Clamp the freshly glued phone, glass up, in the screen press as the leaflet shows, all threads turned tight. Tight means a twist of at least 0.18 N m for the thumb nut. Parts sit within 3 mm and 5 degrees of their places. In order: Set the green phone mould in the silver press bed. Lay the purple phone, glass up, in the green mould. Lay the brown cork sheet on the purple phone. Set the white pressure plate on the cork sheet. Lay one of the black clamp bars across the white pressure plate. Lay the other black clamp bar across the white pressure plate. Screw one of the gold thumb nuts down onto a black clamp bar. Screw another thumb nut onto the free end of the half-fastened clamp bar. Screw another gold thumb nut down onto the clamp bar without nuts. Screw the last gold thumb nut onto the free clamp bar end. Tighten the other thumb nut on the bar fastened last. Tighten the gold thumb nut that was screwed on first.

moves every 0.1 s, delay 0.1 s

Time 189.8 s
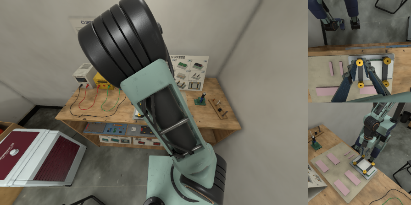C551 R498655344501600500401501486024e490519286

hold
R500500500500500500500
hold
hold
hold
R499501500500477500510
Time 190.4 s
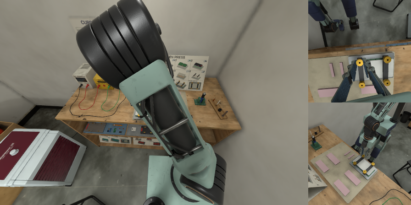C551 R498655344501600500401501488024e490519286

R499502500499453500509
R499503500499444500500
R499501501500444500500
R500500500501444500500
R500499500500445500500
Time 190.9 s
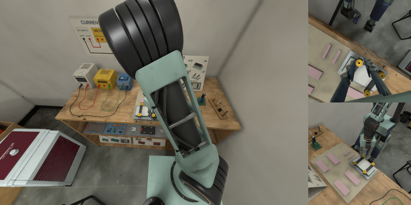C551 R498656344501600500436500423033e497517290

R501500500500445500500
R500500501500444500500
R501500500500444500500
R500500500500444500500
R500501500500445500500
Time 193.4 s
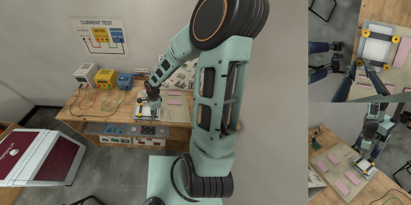C551 R498657344500600500470500595025e530515304

R500500500500556501493
R500499500501556500504
R500499500500555500500
R500499501500556500500
R500499501500555500500
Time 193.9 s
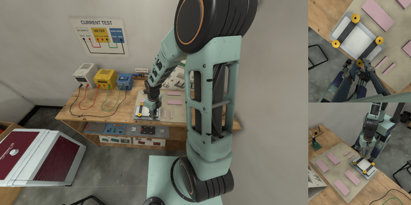C551 R498657344500600500568500573024e522514301

R500499501500555500500
R500499501501555500500
R500499501501554500500
R500499501501555500500
R500499501500556501500
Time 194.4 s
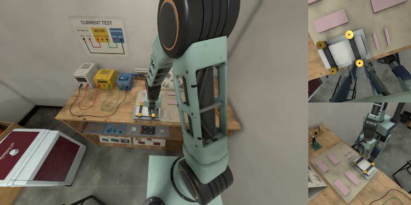C551 R498657344500600500599499489024e514514297

R500499501500555501500
R500499500501556500500
R500499500501555499500
R500499500500556500500
R500499500500555500500
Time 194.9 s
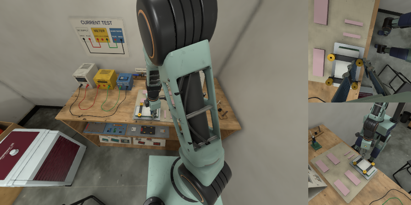C551 R498657344500600499529499404024e506515294

R500499500500555500500
R500499499500555500500e479505491
R500499499500555500500
R499499499500555500500
R499499499499555500500
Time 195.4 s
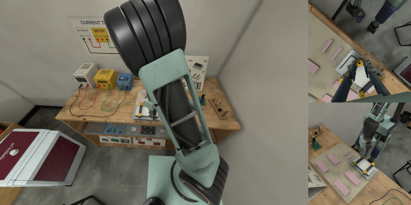C551 R498657344500600500432500427024e496517290

R499499499499551500500
R499499498500531500500
R499499498500511500500
hold
hold
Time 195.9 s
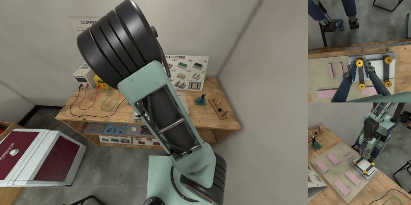C551 R498657344501600500401501489024e488520287

R500500500500500500500
hold
hold
hold
R499500499499475500510
R499499498499452500509
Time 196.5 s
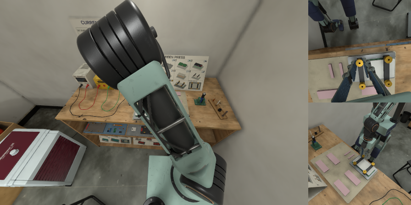C551 R498657344501600500401501490024e488520287

R499499499500445500500
R500500499500445500500
R500500500500444500500
R501500501500445500500
R501499500500444500500
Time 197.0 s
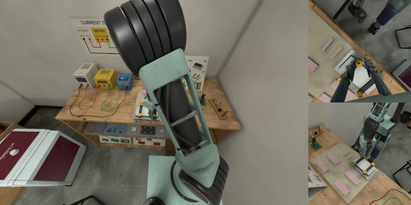C551 R498657344501600500453500412033e498517291

R500500500500445500500
R500500500500445500500
R500500500500444500500
R501500500500444500500
R501500500500446500500
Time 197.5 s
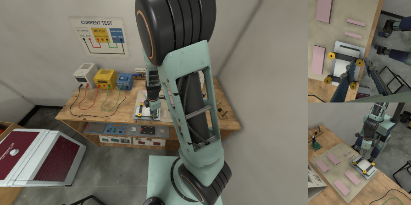C551 R498657344501600500554500416033e507515295

R500499500500445500500
R500499500500445500500
R501500500500445500500
R500501500500444499500
R500500500500445499500
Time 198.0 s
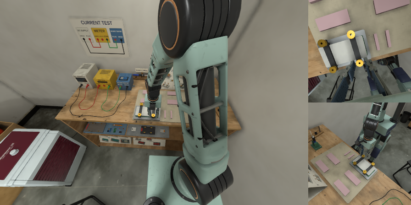C551 R498657344500600500600500504033e516514298

R500500500499444500500
R501500500499445500500
R501500501500445500500
R500500500500445500500
R500500500500444499500
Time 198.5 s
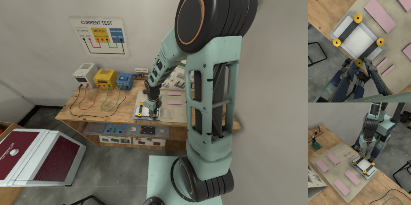C551 R498657344500600500547500588033e524514301

R500500500500445499500
R500500500500452500486
R501501500500491500500
R500501500500533500500
R499500500500552501500
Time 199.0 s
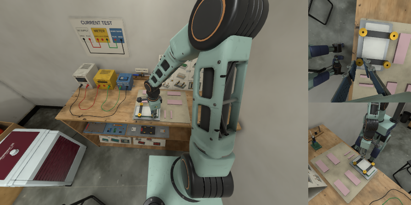C551 R498657344500600500468500595027e529515304

R499500500500556501500
R499500500500557500493
R499500501500556500504
R499500501500555501500
R499500501501555501500
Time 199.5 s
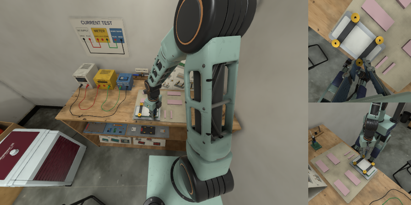C551 R498657344501600500560500580024e522514301

R499500502501556500500
R499500502500556500500
R500500502500555501500
R500500502501555500500
R500500502501555500500
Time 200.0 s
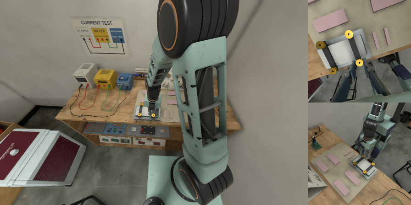C551 R498657344500600499597500478024e514514298

R500500502501556500500
R501500501501555500500
R501500501501555500500
R501500501500556500500
R501500500500555500500
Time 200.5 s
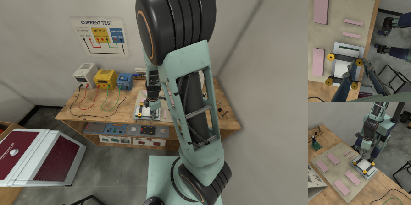C551 R498657344500600499530499404024e506515294

R501500500500555500500
R501500499500556500500
R501500499500556500500
R500500498500555500500e478507490
R500500498499555500500
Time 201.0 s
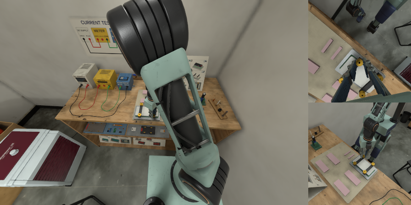C551 R498657344500600500432500427024e497517291

R500500498499550500500
R499500497499532500500
R499500497499512500500
hold
hold
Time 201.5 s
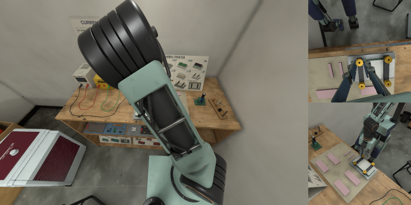C551 R498657345500600501401500489024e489520287

R500500500500500500500
hold
hold
hold
R499500498499476500510
R499500497499453499509
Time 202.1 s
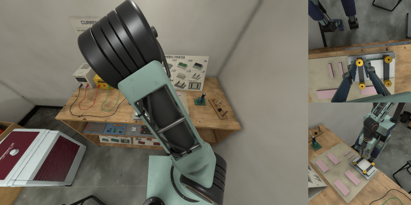C551 R498657345500600501401500485024e489520288

R499500497500444499500
R500499499500445500500
R500499500500444500500
R501500501500445500500
R500500500500444500500
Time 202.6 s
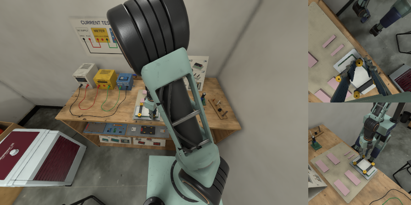C551 R498657344501600500463500407033e498517291

R500500501500444500500
R500500500500444500500
R500500500500444500500
R501500500500445500500
R501499500500446500500
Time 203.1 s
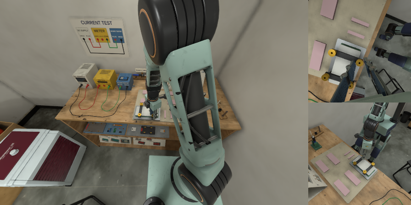C551 R498657344500600500562500421033e507515295

R500499500500444499500
R500500500500444499500
R500501500500444500500
R501500500499445500500
R501500500499446499500
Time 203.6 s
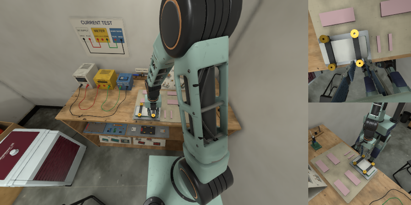C551 R498657344500600500599500515033e515514298

R500500500500445500500
R500500500500445500500
R501500500500446500500
R500501500500446499500
R500500500500444499500
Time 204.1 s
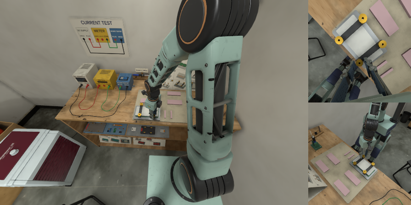C551 R498657344500600500537500593033e524514301

R500500500499444500500
R501500501499452500486
R500500500500492500500
R499500500501533500500
R499500500501552500500
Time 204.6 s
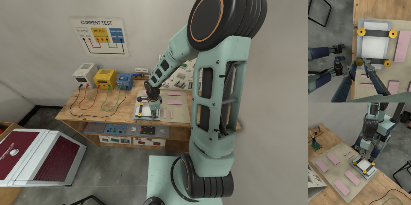C551 R498657344501600500480500598025e530515304

R499500500500557501500
R499500500500557501493
R499500501501556501504
R499500501501556500500
R499500501501555500500
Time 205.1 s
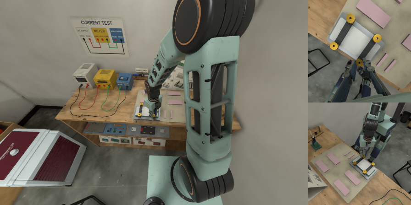C551 R498657344500600500575500566024e522514301

R499500502501556500500
R499500502501556500500
R500500502501555501500
R500500502501555501500
R500500502501556500500
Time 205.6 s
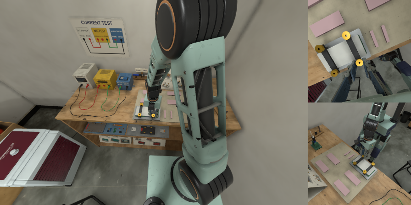C551 R498657344500600499595500468024e514514298

R500499502500556500500
R501500501500556500500
R501500501500556500500
R501500501500557500500
R501500500500555500500
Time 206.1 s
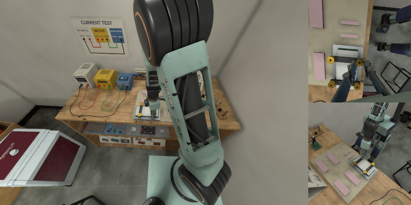C551 R498657344500600499519499402024e506515294

R501500500500555500500
R501500499500555500500
R501500499500555500500
R500500498499556500500e476508490
R500500498499555500500
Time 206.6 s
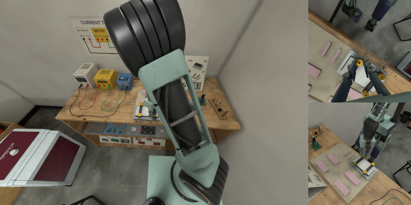C551 R498657344500600500425500434024e497517291

R500500498499552500500
R499500497499532500500
R499500497499511500500
hold
hold
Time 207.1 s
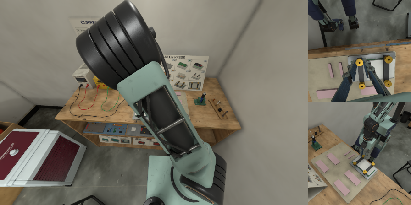C551 R498657345500600501401501489024e488520287

R500500500500500500500
hold
hold
hold
R499500498499475500510
R499500497499452500509
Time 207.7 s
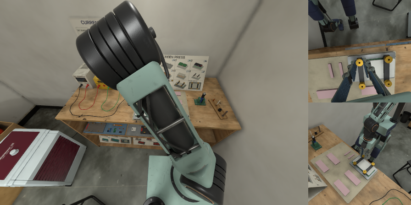C551 R498657345500600501401501485024e488521287

R499499498500444500500
R500499500500445500500
R500500500500444500500
R501500501500445500500
R500499500500445500500
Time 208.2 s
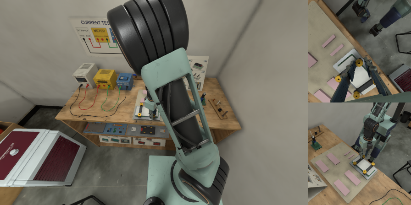C551 R498657344500600500463500407033e498517291

R500500500500445500500
R500500500501444500500
R501500500500445500500
R501500500500445499500
R500500501500446500500
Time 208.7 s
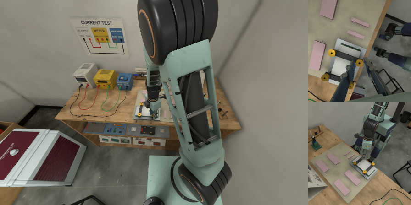C551 R498657344500600500554500416033e507515295

R500500500500446500500
R501500500500445500500
R500500500500444500500
R500500500500445499500
R500500500500445499500
